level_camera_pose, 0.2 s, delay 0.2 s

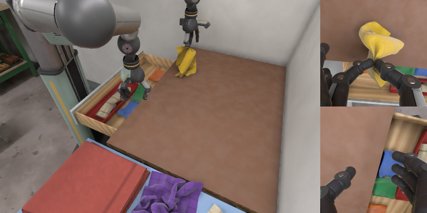R -113 529 609, -1 100 0, -98 -1 19, 60, tips 0 -39 145, 23 38 147, 0 38 147, -23 38 146. L 142 472 943, 1 100 2, -44 2 -90, 0, tips 0 10 145, 23 -77 145, 0 -7 147, -23 -83 143. Base. Camera 1429, -1 70 71, 100 2 0
R472632402499600500402499519060t500500500i500500500m500500500r500500500 L535618486501600502456502410000t500500500i500500500m500500500r500500500 B500500500

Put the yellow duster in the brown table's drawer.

L542624492501600500455500411000t500485493m500523487r500495496
